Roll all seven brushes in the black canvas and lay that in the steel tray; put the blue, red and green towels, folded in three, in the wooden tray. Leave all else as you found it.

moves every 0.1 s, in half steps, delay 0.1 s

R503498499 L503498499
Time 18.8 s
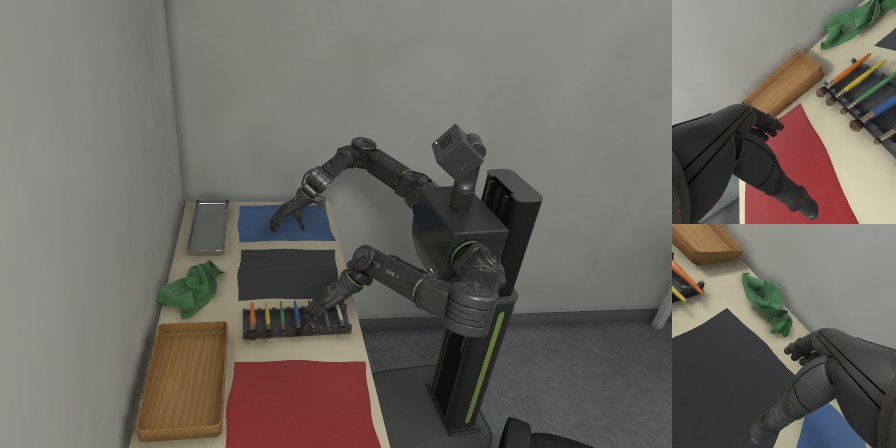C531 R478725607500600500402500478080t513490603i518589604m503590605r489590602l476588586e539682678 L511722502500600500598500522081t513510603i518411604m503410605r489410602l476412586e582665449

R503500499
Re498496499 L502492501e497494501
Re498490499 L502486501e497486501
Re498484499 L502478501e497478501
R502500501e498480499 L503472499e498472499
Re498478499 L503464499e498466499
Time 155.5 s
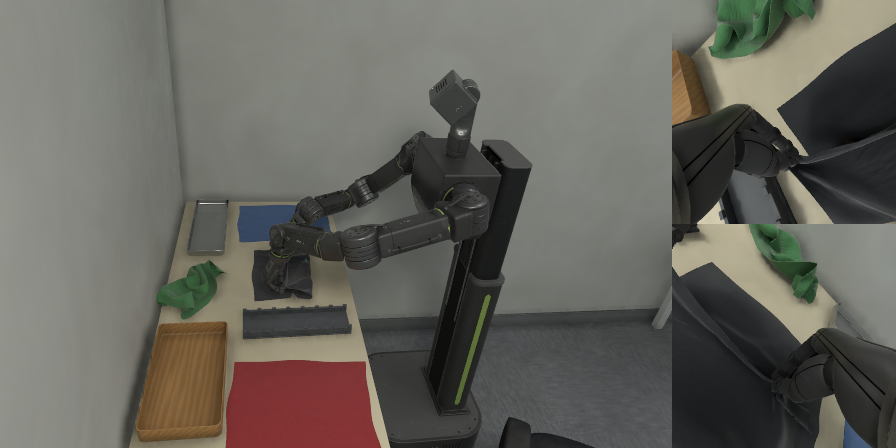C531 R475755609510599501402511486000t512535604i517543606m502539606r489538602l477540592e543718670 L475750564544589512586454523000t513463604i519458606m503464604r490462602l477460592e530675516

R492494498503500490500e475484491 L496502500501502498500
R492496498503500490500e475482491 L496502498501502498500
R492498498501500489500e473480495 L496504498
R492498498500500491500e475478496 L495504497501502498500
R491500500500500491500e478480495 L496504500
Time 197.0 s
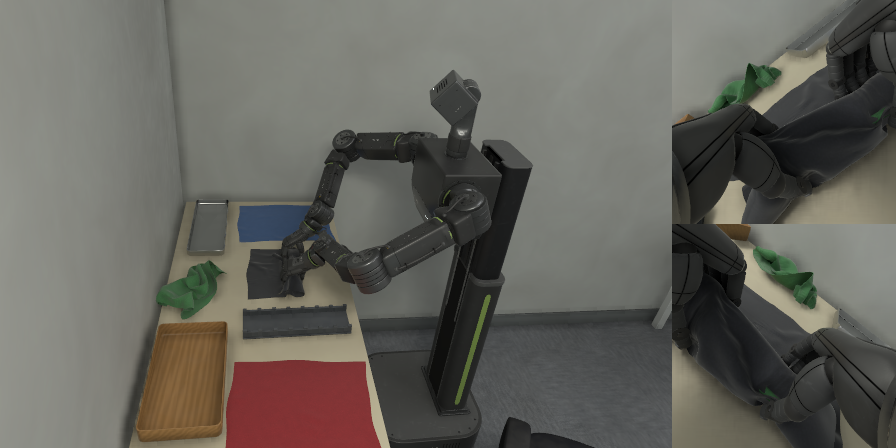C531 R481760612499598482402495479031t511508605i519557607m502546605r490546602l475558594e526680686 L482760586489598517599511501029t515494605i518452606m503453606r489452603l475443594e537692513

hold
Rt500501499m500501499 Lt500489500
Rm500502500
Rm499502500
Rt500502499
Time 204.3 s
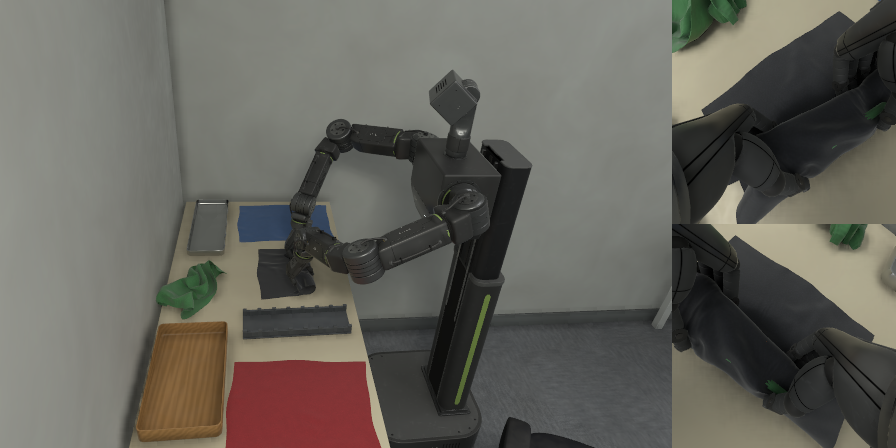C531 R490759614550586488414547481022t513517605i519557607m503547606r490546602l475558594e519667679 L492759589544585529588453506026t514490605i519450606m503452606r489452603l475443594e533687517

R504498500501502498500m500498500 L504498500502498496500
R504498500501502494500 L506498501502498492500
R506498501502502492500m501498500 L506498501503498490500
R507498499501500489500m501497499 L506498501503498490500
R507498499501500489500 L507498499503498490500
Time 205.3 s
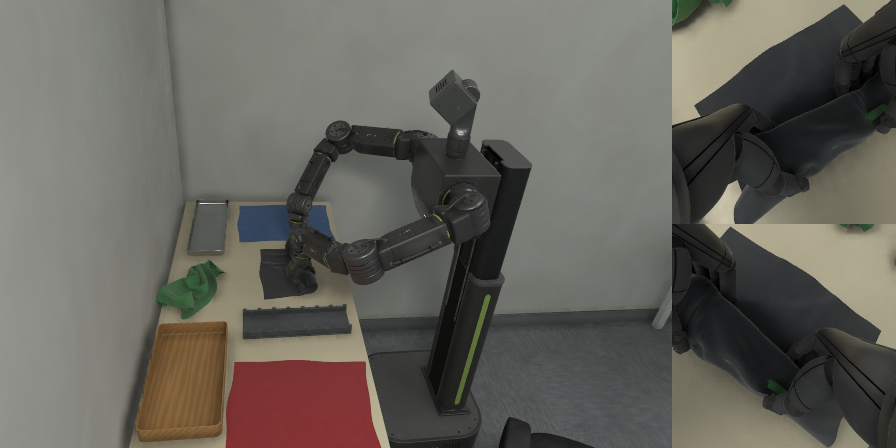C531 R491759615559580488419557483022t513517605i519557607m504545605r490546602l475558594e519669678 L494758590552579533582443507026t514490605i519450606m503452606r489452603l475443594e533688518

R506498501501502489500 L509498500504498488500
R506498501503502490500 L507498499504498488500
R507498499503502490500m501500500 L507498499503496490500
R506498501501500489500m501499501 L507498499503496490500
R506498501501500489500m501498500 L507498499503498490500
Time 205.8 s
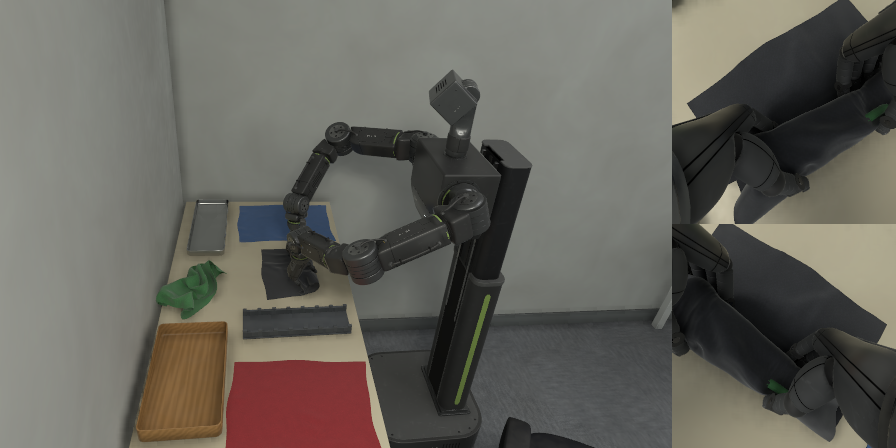C531 R493759615565575488424564485022t513517605i519557607m503546605r490546602l475558594e518670677 L496758590558573535576436507026t514490605i519450606m503453606r489452603l475443594e533689519

R508498502501500489500 L506498501501498489500
R507496499501502489500m500498499 L506498501501498489500
R506496501501502489500 L506498501503498490500
R507498499501502489500 L507498499503498490500
R508498502501500489500 L509498500504498488500
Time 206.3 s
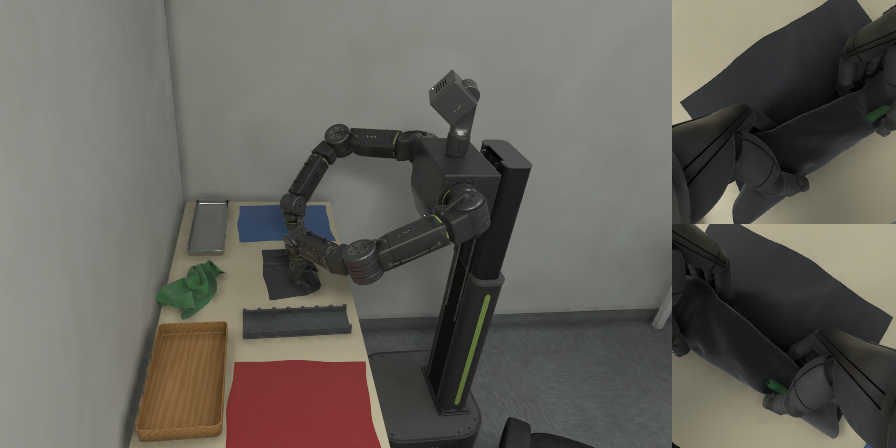C531 R494758616571569488430570486022t513517605i519557607m504546606r490546602l475558594e518671676 L497758591563568537571430507026t514490605i519450606m503453606r489452603l475443594e533690520

R508498502501500489500m499499499 L509498500502496488500
R508498502502500488500 L508498502501496489500
R506498501504502488500m500500499 L506498501503498490500
R507498499503502490500 L507498499503498490500
R507498499503502490500 L507498499503498490500
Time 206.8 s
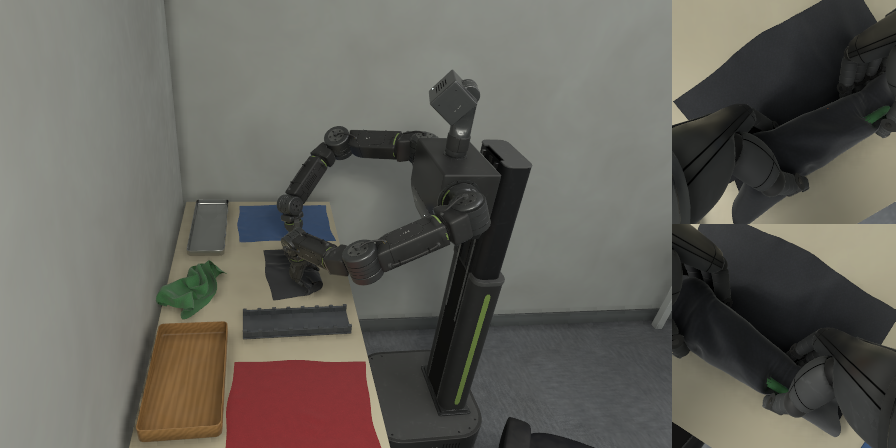C531 R495758616577562489437576487022t513517605i519557607m503546605r490546602l475558594e518673674 L498758591568561540565424507026t514489605i519450606m503453606r489452603l475443594e534691521

R507498499501500489500m501499500e496502486 L507498499503498490500
R506498501501500489500m501498500 L507498499501498489500
R506498501501502489500 L507498499501498489500
R508498502501502489500m500498500 L508498502503496490500
R506498501500502491500 L509500500503496490500
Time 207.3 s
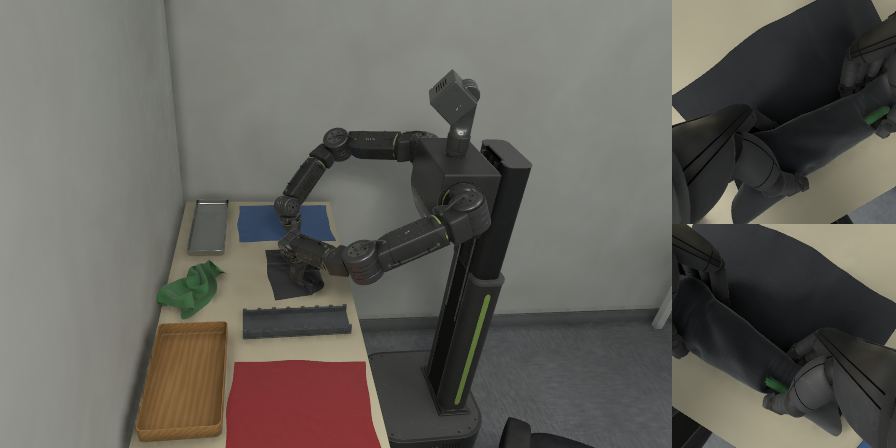C531 R496758617582556489443581489021t513517605i519557607m504546605r490546602l475558594e517673672 L499758591572555542558419507025t514489605i519450606m503453606r489452603l475443594e534692523

R506498501501500494500
L503498499
Rm499499499
Rm499500499
Rm499501500 Li500503499
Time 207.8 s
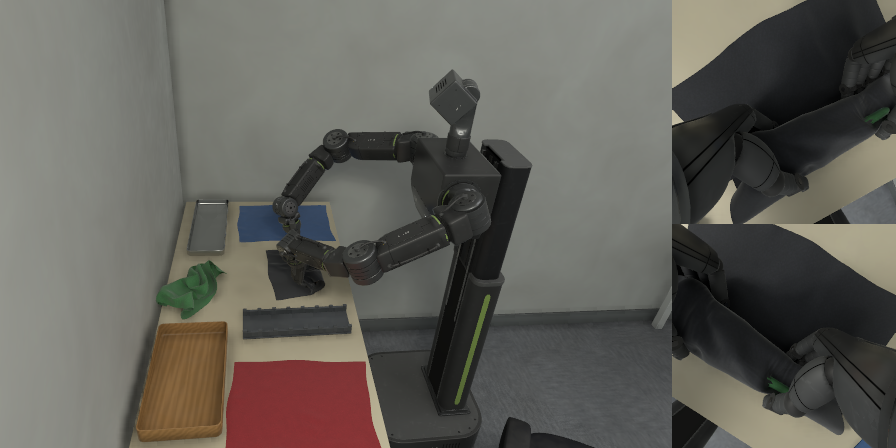C531 R497758617584552488447584489021t513517605i519557607m504545605r490546602l475558594e517674671 L500758592574551544554416507025t514489605i519450606m503453606r490453603l475443594e534693523

Rm500502500
Rm500501500
hold
Rt499492500i499502500m500502500r500502500l500497500
hold
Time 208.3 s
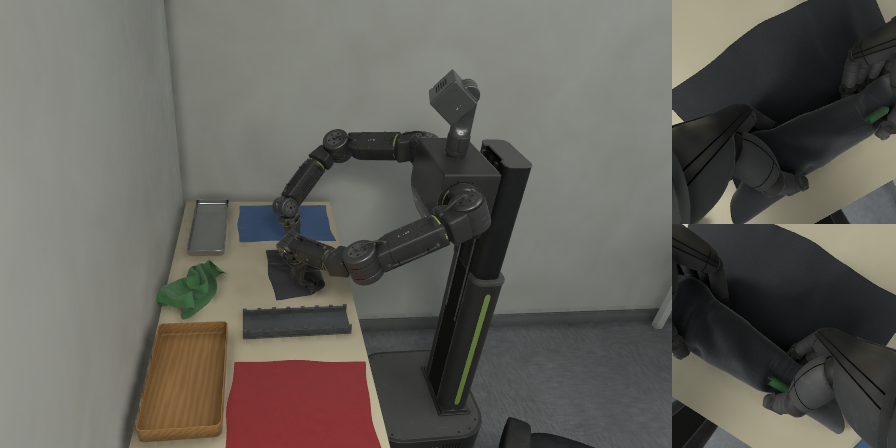C531 R497758617584552488447584490022t513517605i519557607m503547605r490546602l475558594e517674671 L500757592574551544554416507025t514489605i519450606m503453606r490453603l475443594e534693523

Rr500502500
Rt499496499i500502500
Ri500502500r500501500 Li500503499
Ri500502500
Ri500502500
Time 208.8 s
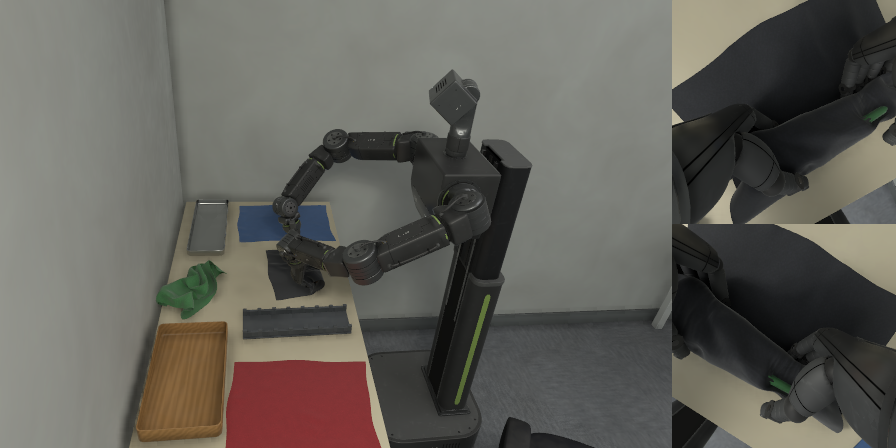C531 R497758617584552488447584490033t512509605i518560607m503549605r490549602l475556594e517674671 L500757592574551544554416507025t514489605i519450606m503453606r490453602l475443594e534693523

Ri500502500
Rt500501500i500502500
hold
Ri500502500
Li500502499
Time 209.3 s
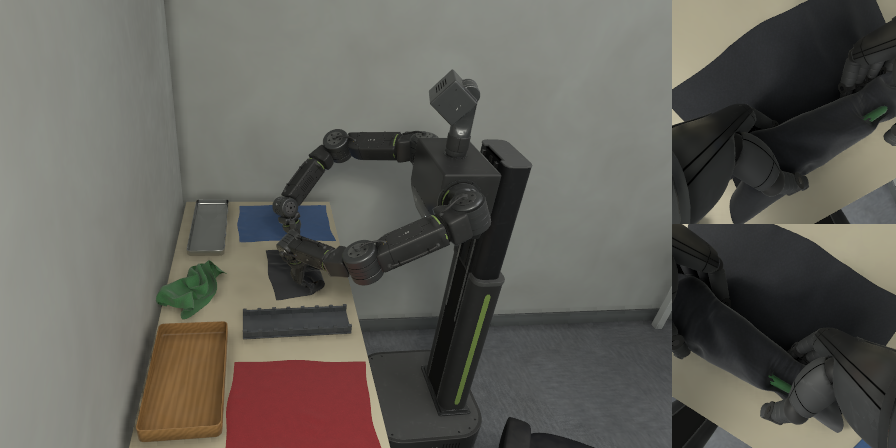C531 R497758617584552488447584490034t511509604i518561607m503549605r490549602l475556594e517674671 L500757592574551544554416507025t514488605i520450606m503453606r490453602l475443594e534693523

hold
hold
R500498509 Li500503499
R499496520
R496496529i500502500
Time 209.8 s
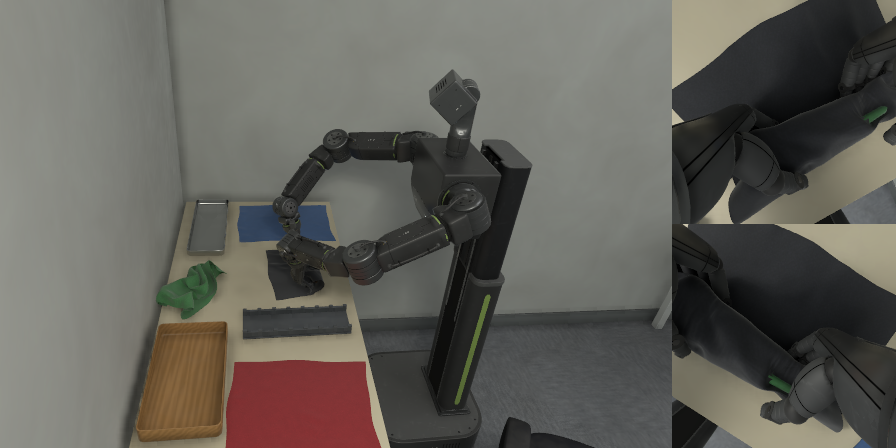C531 R497758617584552488447584489034t511509604i518562607m503549605r490550602l475556594e517674672 L500757592574551544554416507024t514488605i520449606m503453606r490453602l475443594e534693523

R496496534i500502500
R495498536i500502500
R497498537i500502500
R497498537
R497498537
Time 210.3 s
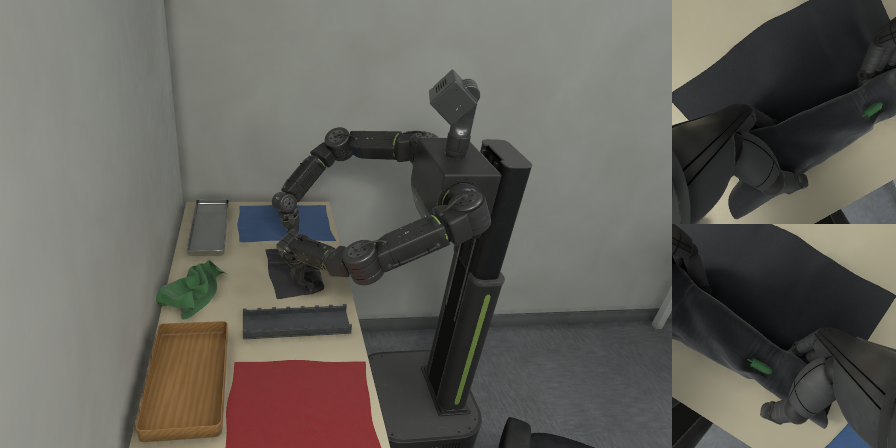C531 R496757625584552488446584489034t511509604i518563607m503549605r490550602l475556594e519674676 L500757592574551544554416507023t514487605i521449606m503454606r490454602l475443594e534693523

R495498536
R495500536
R497502532
R498504526
R500506518e500502500
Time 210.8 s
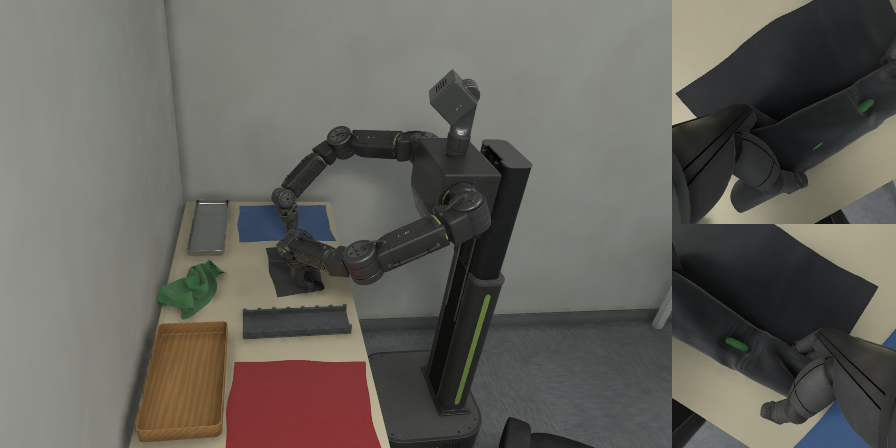C531 R494757633584552488446584489034t511509604i518563607m503549605r490549602l475556594e520674680 L500757592574551544554416507022t514486605i521449606m503454605r490454602l475443594e534693523

R501508512i500502500e497500496 Le496494503
Ri500502500
R503504504i499502500 Li500503499
Ri499502500
Lt499496500
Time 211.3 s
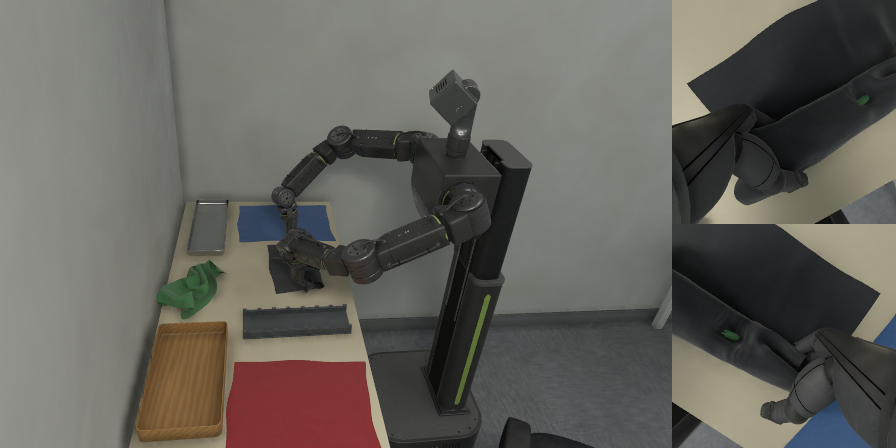C531 R494758635584552488446584489031t511509604i518558606m503548605r490549602l475556594e521674680 L500757592574551544554416507022t515486605i521449606m503454605r490454602l475443594e534692523

Ri500502500 Lt499494499
Lt499507500i500501500l500498500
Ri500502500 Lt499510500i500501500l500505500
R503500499 Lt499510500l500505500
Rm500502501 Lt499510499
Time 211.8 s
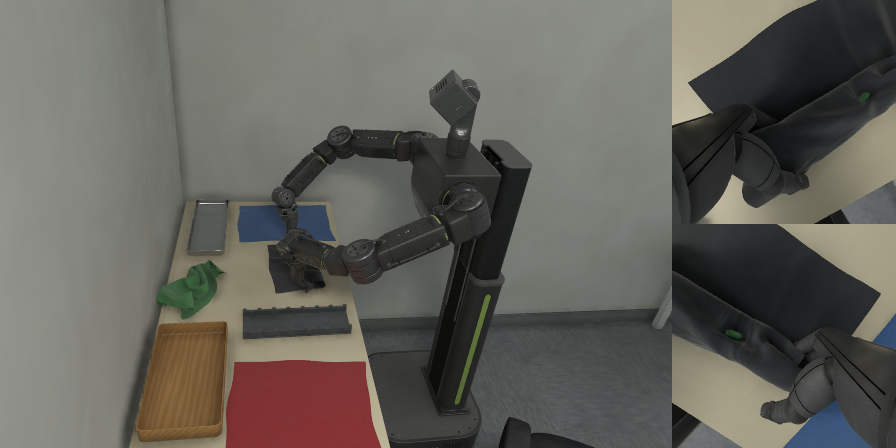C531 R494759636584553488446584489030t511509604i518557606m503547605r490549602l475556594e521674680 L500757592574551544554416507026t514490605i521448606m503454605r490454602l475443594e534692523

Ri500502500 Lt499506499
hold
Lt499501500
Ri500503500 Lt499500500
hold
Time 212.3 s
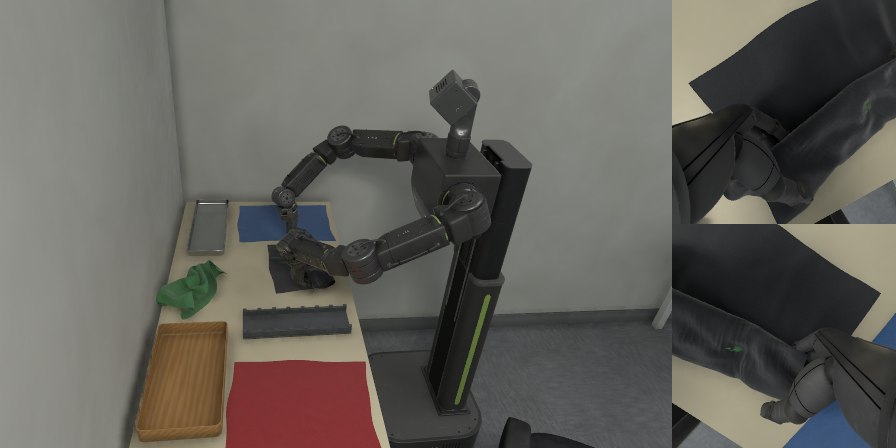C531 R494758636584553488446584490031t511509604i518558605m503548605r490549602l475556594e521674680 L500757592574551544554416507035t513499604i521449606m503454605r490454602l475447594e534692523

hold
L504498488
L507496479e499492484
L507496470e499486477
L508496468e500484475
L507498465
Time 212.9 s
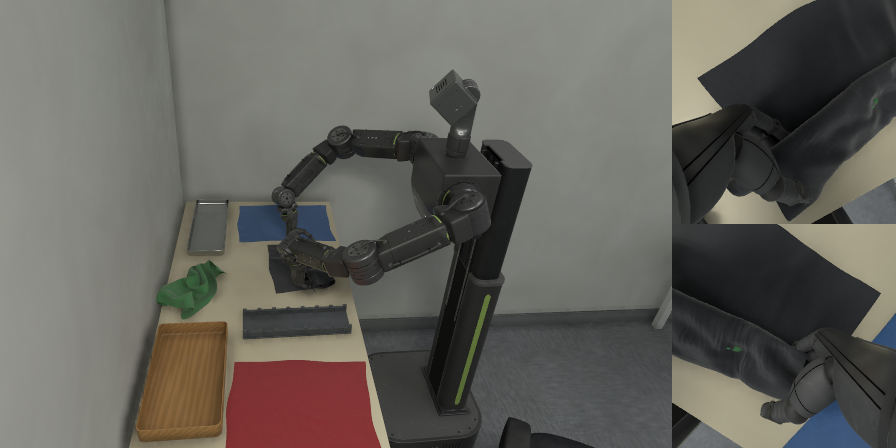C531 R494758636584553488446584490031t511509604i518558605m503548605r490549602l475556594e521674680 L501757588574551544554416507035t513499605i521449606m503454605r490454602l475447594e534691521

L508498463
L509498462
L508498463
L508498463
L508498463
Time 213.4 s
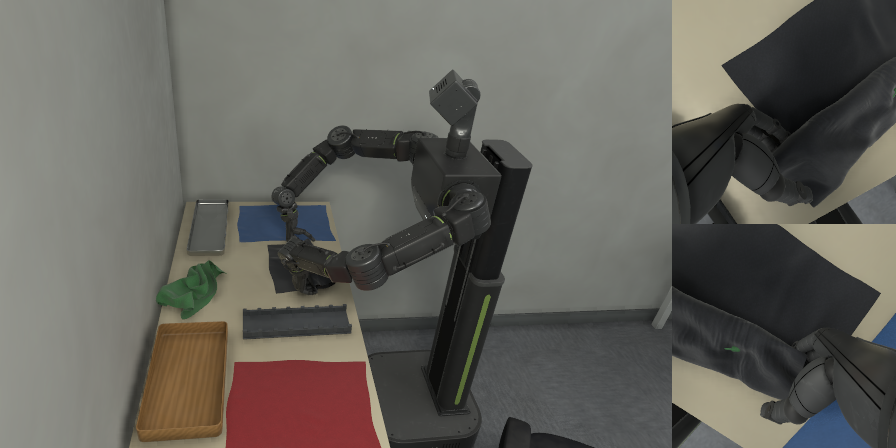C531 R494758636584553488446584490031t511509604i518558605m503548605r490549602l475556594e521674680 L502757580574551544554416507035t513499605i521449606m503454605r490454602l475447594e535689514

L510494464498502504500i500499500
L510490469498502508500
Ri500503500 L508486477497502514500
L505484487496502516500
L504482493494504520500
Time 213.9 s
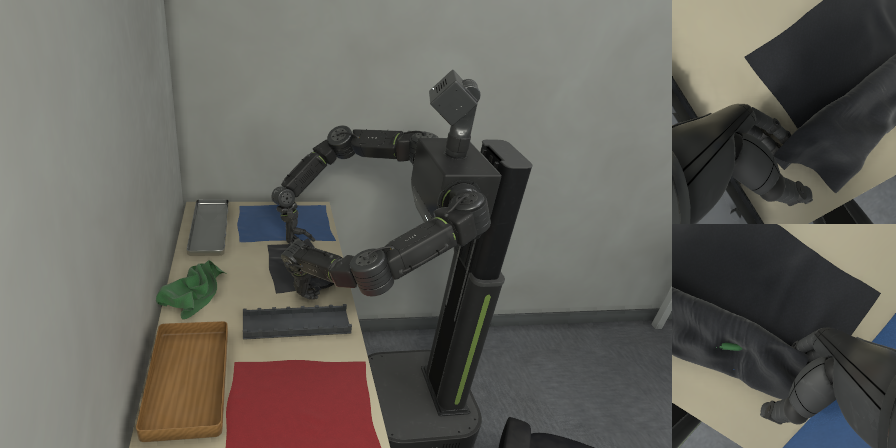C531 R494758636584553488446584490031t511509604i518558605m503548605r490549602l475556594e521674680 L504755574571556543559420507035t513499605i521448606m503455605r490454602l475447594e538688506

L505482496494504520500e501476480
L504480497496502520500
L505480496496502520500
L505480496494502520500
L506482497494504520500
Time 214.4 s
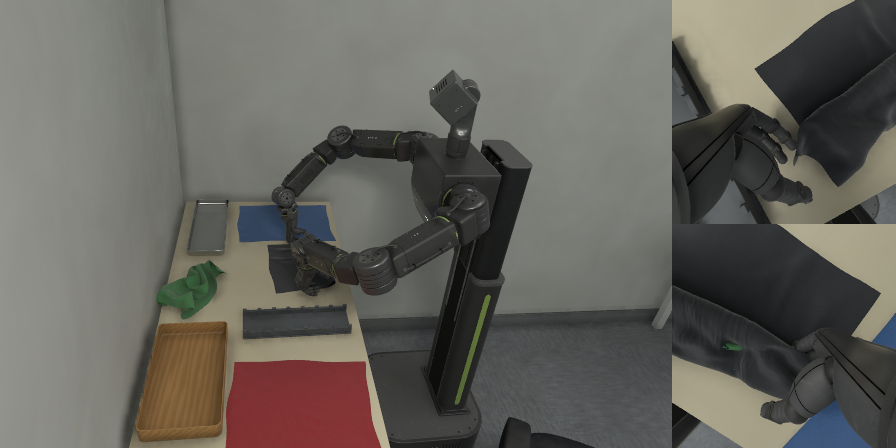C531 R494758636584553488446584490031t511509604i518558605m503548605r490549602l475556594e521674680 L504752573562568539571430509035t513499605i521448606m503455605r490454602l475447594e539683501

L504482497494504520500e508494484
L504480497495504522500e508492484
L505480496495502522500
L505480496496502520500
L505484498496502516500
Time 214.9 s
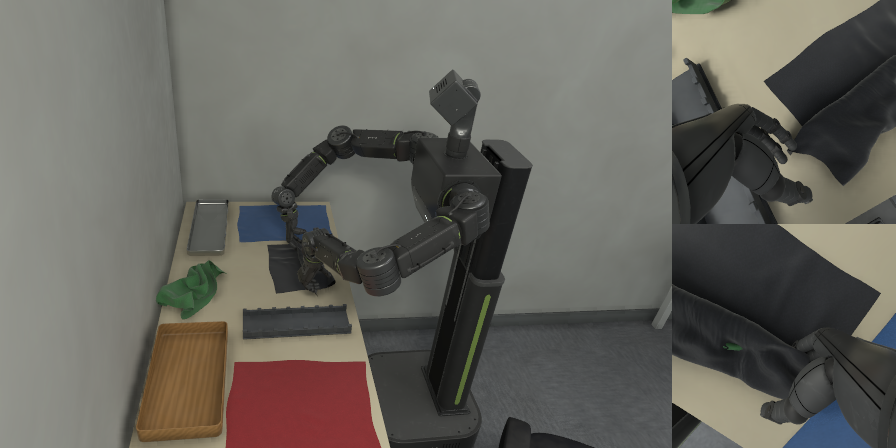C531 R494758636584553488446584490031t511509604i518558605m503548605r490549602l475556594e521674680 L504748572551579534582443510035t513499605i521448606m503455605r490454602l475447594e541680497

L505488498497502514500
Rm500501500 L503492499
hold
hold
hold
R501496503 L507498504495500504500t500487500i497487500m500481500r500481500l500488498
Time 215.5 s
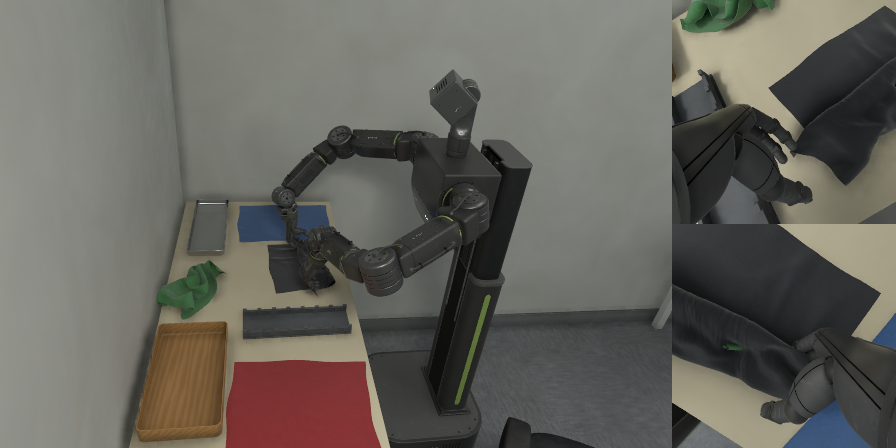C531 R494758636584553488446584490031t511509604i518558605m503548605r490549602l475556594e521674680 L504746571545583532586450510035t513499605i521448606m503455605r490454602l475447594e541679495

R498492508 L510498507493498510500l502487498
R493490517 L514498512491498518500l502490498
R491492525 L517498516489498521500i498497500l502495499
R490494531 L521498516489498521500
R489494535 L521496516489496521500
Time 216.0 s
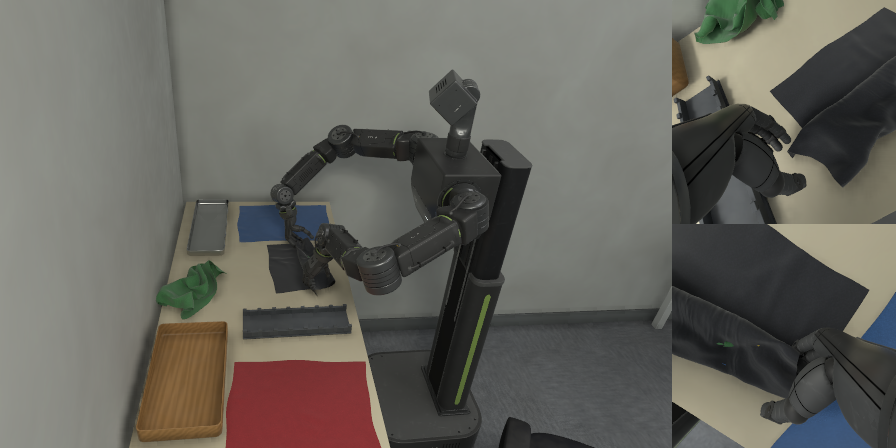C531 R492757639584552488446584490033t511509604i518561605m503549605r490549602l475556594e521673681 L506746573536589527590460514038t513486605i518436606m503436605r490435602l477434592e541679496

R486494536 L519496515489496521500e488500519
R487494534 L518498516488496523500e481490524
R491492529501498507500 L518498516488498523500e475478530
R497488523500498513500 L520498517488498523500e472474535
R502484513499496520500 L521498516489498521500e473474538
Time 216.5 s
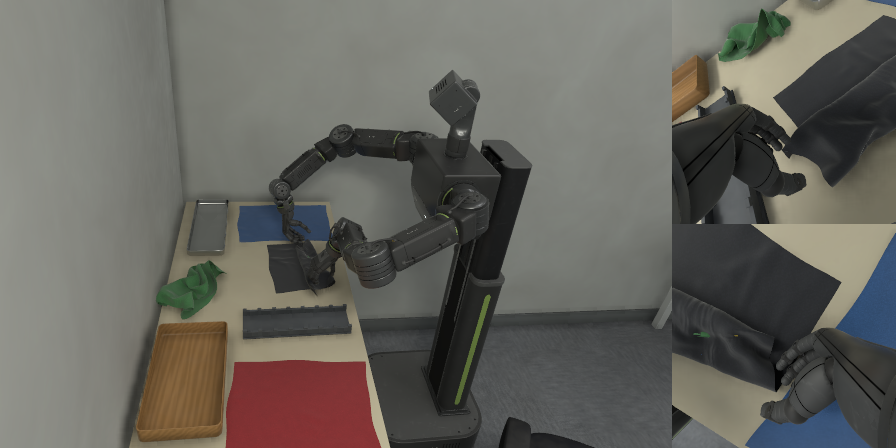C531 R489756646583554489445583489033t511509604i518561605m503549605r490549602l475556594e522674683 L509746577519596519595477519038t513486605i517436606m503436605r490435602l477433592e538677500

R509484505500494522500 L521498516487498520500e471474546
R509482500500494522500 L519498515487498520500e470472552
R510482498500494522500 L518500516487496520500e467466562
R511482497499496524500 L518500516489496521500e464448581
R513484498499496524500 L520500517489498521500e463426605
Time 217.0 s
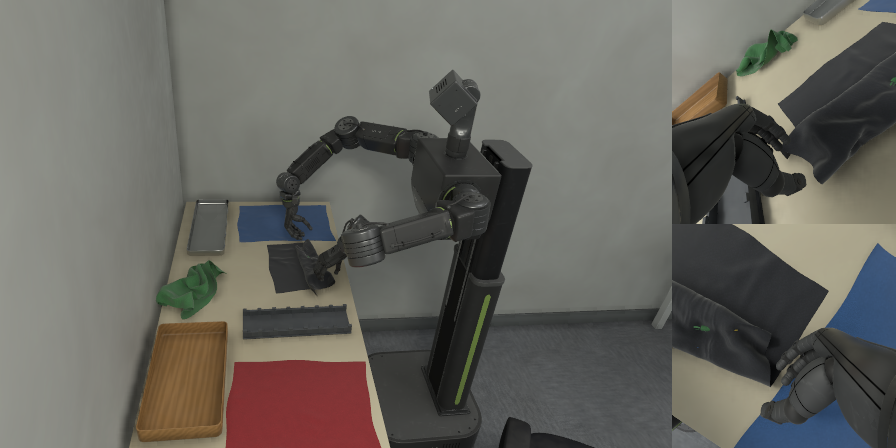C531 R490753648574567492432572486033t511509604i518561605m503549605r490549602l475556594e527668691 L513746580503599510597495523038t513486605i517436606m503436605r490435602l477433592e531671511

R513484498499494524500e514488521 L518498514490498519500e470420609
R512484499499494524500e521482525 L513498509490498515500e481432596
R511482497499494524500 L508498502493498510500e492460563
R511482497499496524500 Le498480535
R511482497500494522500
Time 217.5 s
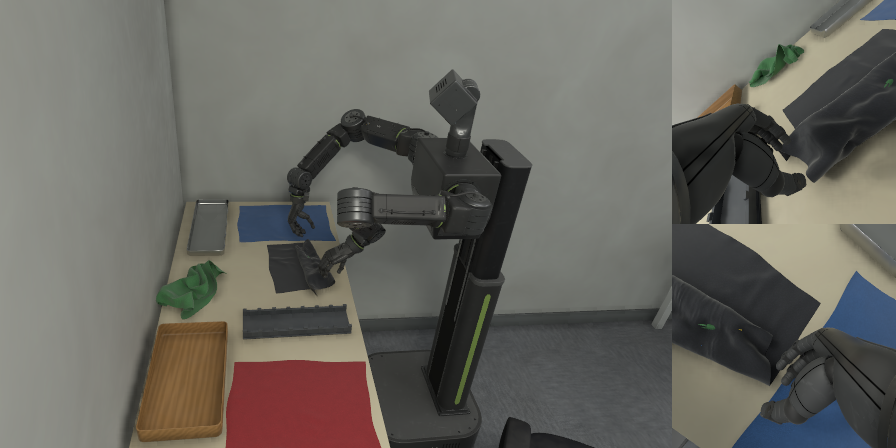C531 R491750648560580493420558483033t511509604i518561605m503549605r490549602l475556594e532664697 L515746583490599503597508524038t513486605i517436606m503436605r490435602l477433592e525657531

R511482497500494522500
R513484498499494524500
R513486498499496524500
R510486498500496521500
R508488497501496516500
